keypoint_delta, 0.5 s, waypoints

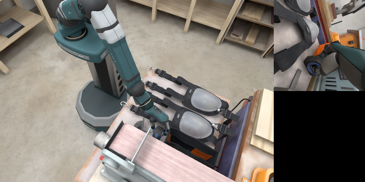R 99 805 281, -2 86 -50, 93 -18 -34, 26, tips 15 27 124, 20 68 125, 4 68 125. Camera 1678, 0 85 53, 100 1 0

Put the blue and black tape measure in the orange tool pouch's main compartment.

R495320489536518541502518538t503532487i500478492m500489496
